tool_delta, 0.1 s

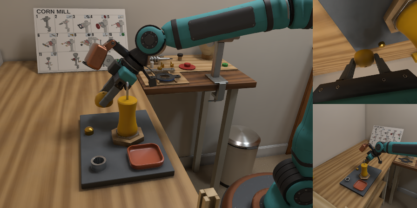R -145 359 737, -62 76 -16, 24 0 -97, 54. Camera 454, 2 45 89, 100 -4 0

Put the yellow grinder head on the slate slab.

R525496532500500500490
